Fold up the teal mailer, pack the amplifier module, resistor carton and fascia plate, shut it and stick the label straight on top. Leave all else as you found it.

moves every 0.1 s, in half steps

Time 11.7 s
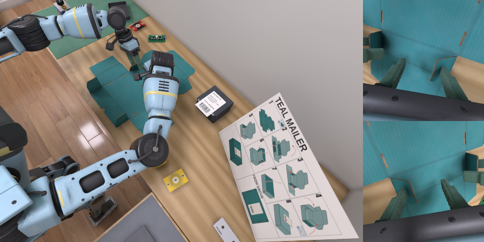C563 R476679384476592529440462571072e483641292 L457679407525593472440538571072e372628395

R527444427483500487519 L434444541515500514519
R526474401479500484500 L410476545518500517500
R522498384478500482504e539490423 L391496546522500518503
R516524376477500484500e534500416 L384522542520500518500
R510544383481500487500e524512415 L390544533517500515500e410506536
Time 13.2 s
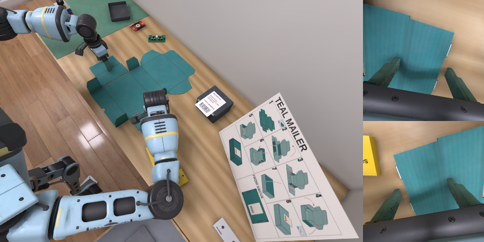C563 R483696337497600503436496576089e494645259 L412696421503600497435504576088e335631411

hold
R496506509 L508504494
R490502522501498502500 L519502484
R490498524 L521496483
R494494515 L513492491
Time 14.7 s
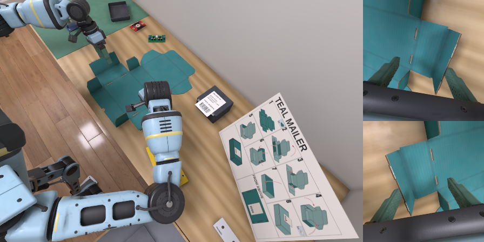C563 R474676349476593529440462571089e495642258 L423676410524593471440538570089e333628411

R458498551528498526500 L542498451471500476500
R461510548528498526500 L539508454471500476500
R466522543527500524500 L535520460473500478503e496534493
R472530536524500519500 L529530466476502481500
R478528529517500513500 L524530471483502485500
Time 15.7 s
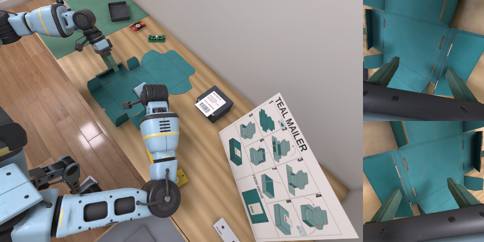C563 R466679358466586539444449565089e492649261 L430679401533586461444551565091e336635410

R545482448457500466500 L457482553543500534500
R548516444456500464500 L454516556544500536500
R538552458461500467500 L466552545537500532500e521480497
R522574479469500475500 L483572525528500526500
R507574496479500484500 L498574508520500518500
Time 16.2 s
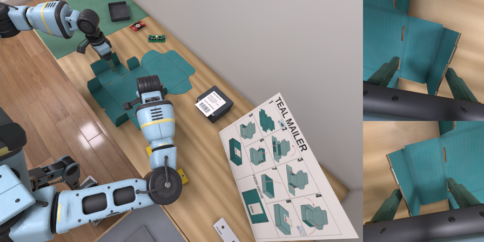C563 R475689348493599508435490575089e493643267 L422688412506599492435510576091e341627410

R497562505488500491500 L505562495512500509500
R494542509 L506542493
R494526507499500498500 L503526495502500501500
R497512503e501498504 L503514497
hold
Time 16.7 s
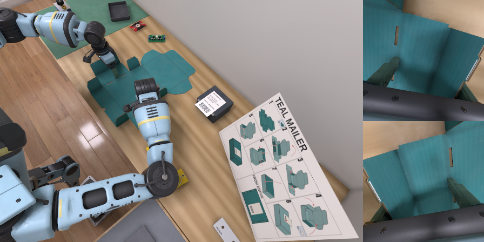C563 R474696349498600504435496576090e491645272 L423696411503600497435504576091e345631409

hold
hold
R489504518 L514504485
R482500530 L526500474
R485494527 L525494477
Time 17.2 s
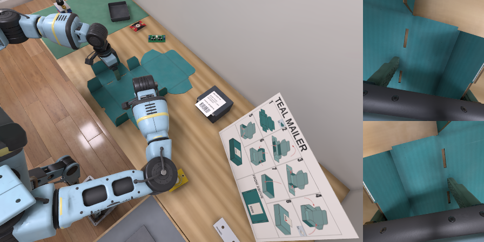C563 R472696353497600503435495576089e490645275 L426696407503600496435504576091e347631408

R493488513 L510488492
R497482503503500503500 L502480499497500497500
R495476503505500503500 L501476496495500495500e495488505
R497468505510500509500 L503468495490500491500e486486507
R494460507517500515500 L506460491483500485500e479490509
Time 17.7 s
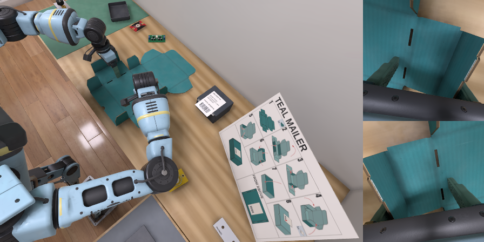C563 R472690354493599508435489576090e490644275 L427690407507599492435511575092e346629408

R489452510522500518500 L512452487478500482500
R486448515526500519500 L513448483475502479500
R482446520531500525500 L518446478469502475500
R482450522532500527500 L518450478468500473500
R482460520529500522500 L516460477473500476500
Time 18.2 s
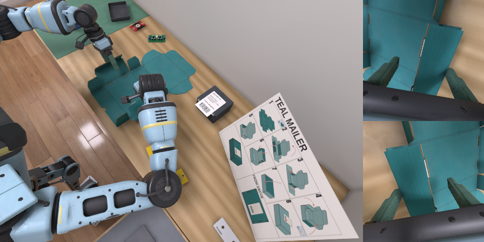C563 R468677358473591532441458570090e493645267 L430677403527591468441542569091e339630410

R488474515521500516500 L512474485481500485500
R501498498501498502500 L501496498495500497500
R520516478485500488500 L488514515508500508500
R529510466473500478500 L475516531522500518500
R528488464469500475483 L472506536529500522493
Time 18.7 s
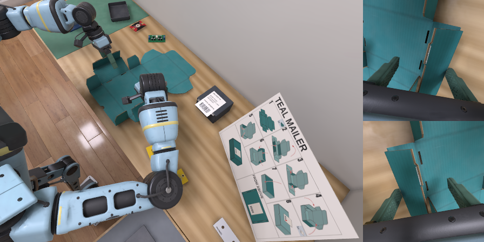C563 R471677354479595524438468572088e493643266 L428677406523594473439535571091e338630410

R511456482478500482500 L474478526525500521500e507454504
R489438510492500492470 L479454511521498516479e507452504
R463452540507500504500 L474448487518498511500
R442480563517500515472e487504540 L468462463517500506483
R430502577524500521500 L457484441516500502500
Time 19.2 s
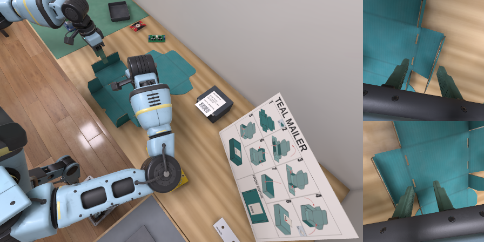C563 R463667362478594525439467572031e492638275 L420668403512599491436514576053e338620412

R429512581525500521475 L450502429517498498485
R430534577525500521500 L446512422515498498500e465496505
R435556574526500519483 L448518422515498498500e474496504
R441574569524500519500 L457524435513500497500
R445582560521500516500 L468534450509500498500
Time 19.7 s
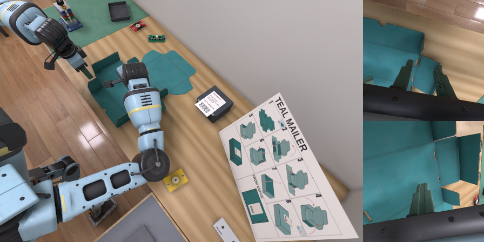C563 R445680382461581544448441562000e484651283 L408672384514599506435505576040e330620413

R457568547515500512500 L483534471504500499500
R471546532512500509500 L493528486502500501500
R488522515 L499516496
R497508503 L501506498
hold
hold
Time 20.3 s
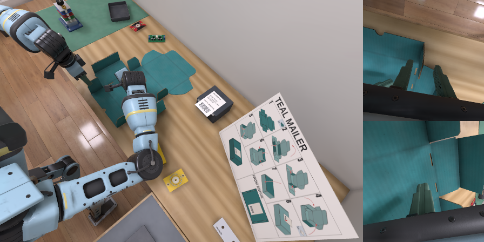C563 R439688387457575550451434557000e478659285 L406677381514599507435504576040e330623413

R498518501 L504522499500500500496
R497534505 L509542498500500500480
R496542507 L506548500
R498536508 L506538502500500500478
R497524503 L504522501
